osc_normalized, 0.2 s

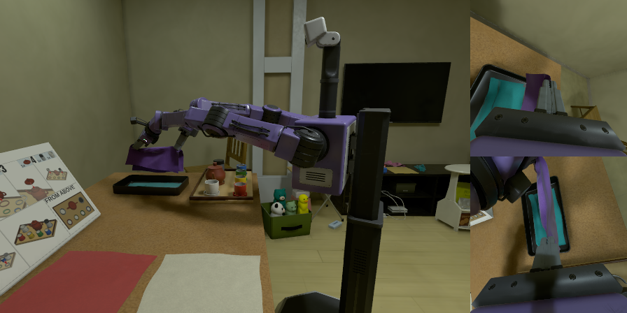R 671 135 188, 40 33 -85, 38 -91 -17, 2. L 845 216 194, 81 -1 -58, 34 -80 50, 2. Base. Camera -130 1045 410, 47 -85 -22, -88 -48 -1

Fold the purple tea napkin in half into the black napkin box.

[0.000, 0.000, 0.000, 0.000, 0.000, 0.000, 0.95, 0.000, 0.000, 0.000, 0.000, 0.000, 0.000, 0.95, 0.000, 0.000, 0.000]
